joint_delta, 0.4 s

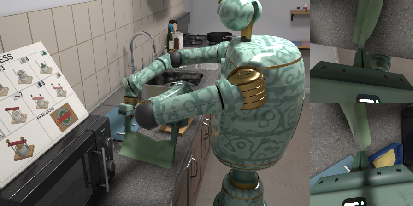R joints 84 18 -97 79 107 -73 -79, 517 -16 89, 9 28 -96, 31 90 29, 2. L joints 79 12 -99 120 119 -131 139, 296 59 91, 10 28 -95, -29 -91 -30, 2. Torso joints 430. Base. Camera 128 1126 726, 20 -90 -39, -98 -21 -4

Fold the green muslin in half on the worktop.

R479532499524477521486498 L478463486464476507502498 B500500500
